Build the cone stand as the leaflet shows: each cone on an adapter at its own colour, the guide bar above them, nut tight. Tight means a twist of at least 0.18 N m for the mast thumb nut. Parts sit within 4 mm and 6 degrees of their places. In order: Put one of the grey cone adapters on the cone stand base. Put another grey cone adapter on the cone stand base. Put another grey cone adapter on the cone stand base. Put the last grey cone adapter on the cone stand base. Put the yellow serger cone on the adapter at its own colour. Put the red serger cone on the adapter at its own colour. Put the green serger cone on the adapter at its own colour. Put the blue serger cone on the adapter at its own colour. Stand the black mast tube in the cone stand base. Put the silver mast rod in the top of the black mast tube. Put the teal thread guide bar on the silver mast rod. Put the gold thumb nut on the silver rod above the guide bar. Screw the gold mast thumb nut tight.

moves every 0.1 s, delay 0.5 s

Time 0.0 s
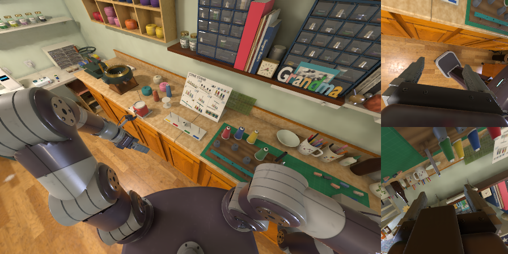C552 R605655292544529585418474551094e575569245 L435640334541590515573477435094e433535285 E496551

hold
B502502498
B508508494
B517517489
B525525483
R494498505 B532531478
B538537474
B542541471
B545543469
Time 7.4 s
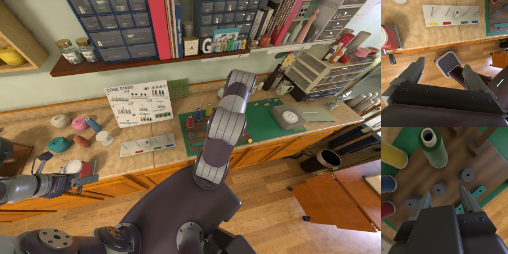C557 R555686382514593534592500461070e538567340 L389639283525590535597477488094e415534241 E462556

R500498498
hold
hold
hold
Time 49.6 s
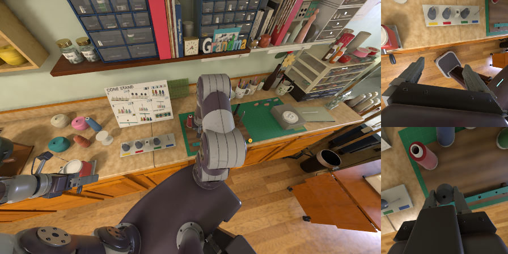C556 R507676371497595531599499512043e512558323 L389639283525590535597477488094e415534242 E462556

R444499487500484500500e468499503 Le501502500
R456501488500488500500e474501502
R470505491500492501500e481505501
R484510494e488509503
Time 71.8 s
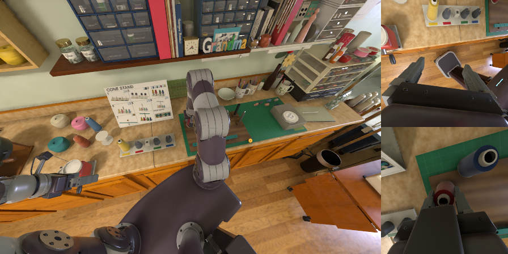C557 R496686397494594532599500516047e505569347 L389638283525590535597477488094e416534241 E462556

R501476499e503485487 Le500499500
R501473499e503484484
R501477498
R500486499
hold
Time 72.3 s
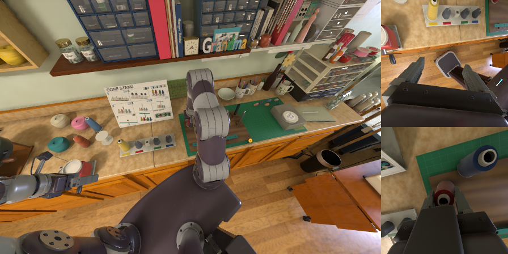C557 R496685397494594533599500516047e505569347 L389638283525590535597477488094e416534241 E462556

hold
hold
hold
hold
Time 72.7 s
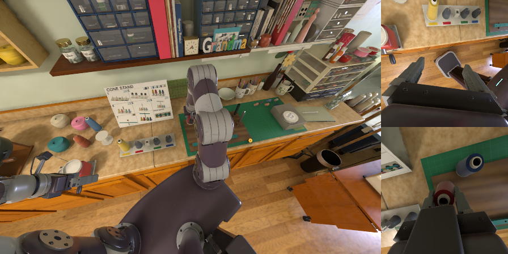C556 R496675397494594533599500516047e506562341 L389638283525590535597477488094e416534241 E462556

R490496493500496500500
R477492487500493500500
R465490481500490500500
R457488477500488500500
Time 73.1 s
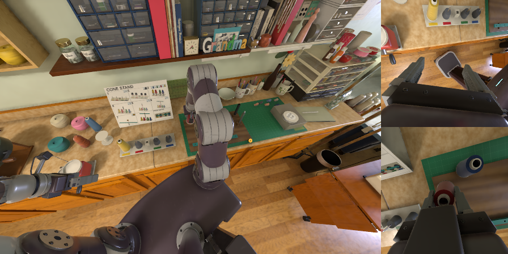C557 R496675397494594533599500516047e506562340 L389638283525590535597477488094e416534241 E462556

R454488474499487500500
R453489474499486500500
R453490475500485501500
R453490475500485501500
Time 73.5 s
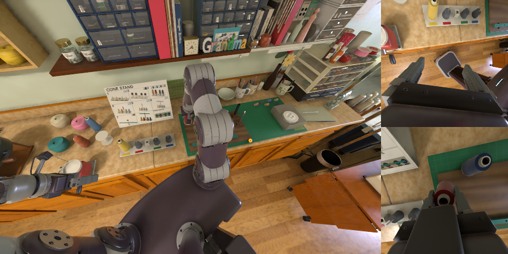C557 R489673394492594533597500523047e504560339 L389638283525590535597477488094e416534241 E462556

R453490474500486501500
R453491474499486500500
R453492474499486500500
R453493474500486501500
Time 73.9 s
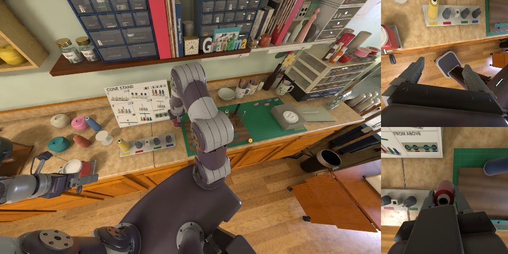C557 R467668382485594530589499545047e494555330 L389638283525590535597477488094e416534241 E462556

R453493474500486501500
R454493474500487501500
R454494474499487501500
R454495475499488501500
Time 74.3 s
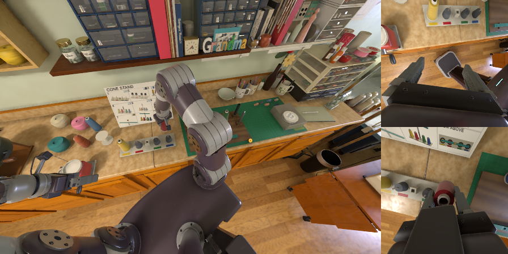C557 R447664372480594526578499563047e485554324 L389638283525590535597477488094e416534241 E462556

R454496475500488501500
R458497476500489501500
R469500482500492501500
R480505489500495501500
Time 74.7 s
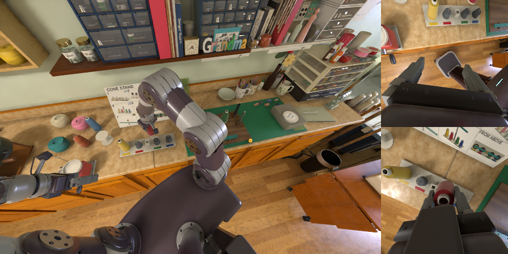C557 R429662362475594523566499575047e479554320 L389638283525590535597477488094e416534241 E462556

R491509495
R499511498
R502507499
hold
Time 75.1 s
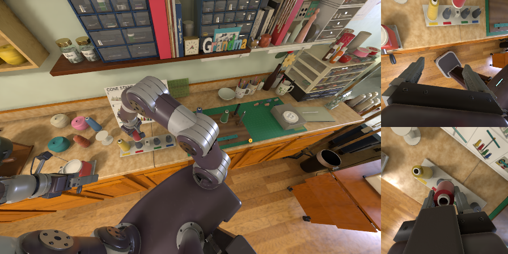C556 R409661351472594518551499586047e468558315 L389638283525590535597477488094e417534241 E462556

hold
hold
hold
R501499500
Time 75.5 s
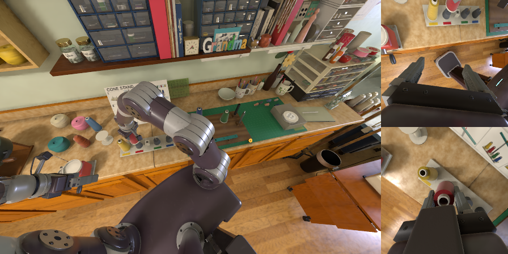C557 R406665350471594517550500587047e466561315 L389638283525590535597477488094e417534241 E462556

hold
R502499501
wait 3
R501505500
R500512500
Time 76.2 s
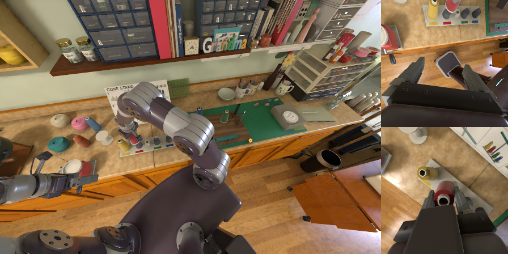C556 R406665350471594517550500587047e466562316 L389638283526590535597477488094e417534241 E462556

R501518500
R501522500
R501525500
R501525499
R502521499
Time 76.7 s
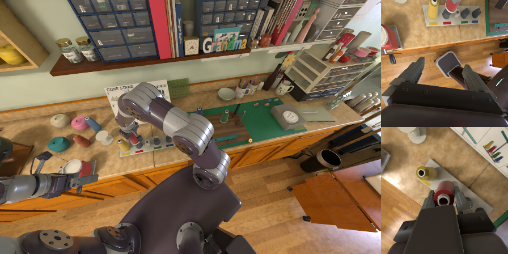C556 R406667350471594517550500587047e465562316 L389638283525590535597477488094e416534241 E462556

R502516499
R502511500
R501507500
R501503499
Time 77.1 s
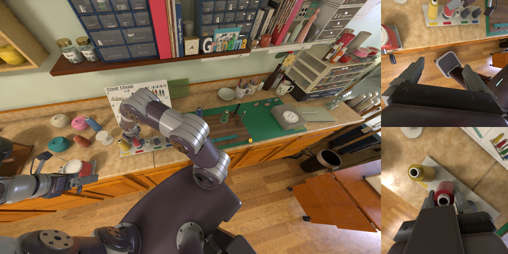C557 R406680350471594517550500587047e461571319 L389638283525590535597477488094e417534241 E462556

R501500499
R502500499
hold
R502500499499500500517
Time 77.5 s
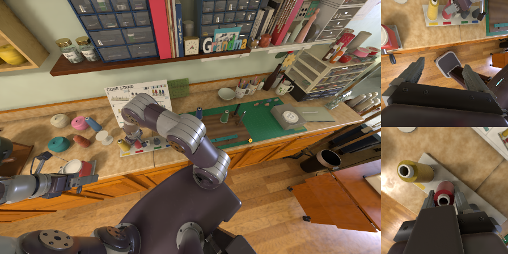C556 R406686350471594517550500587047e459575320 L389638283525590535597477488094e417534241 E462556

hold
hold
hold
R501499500
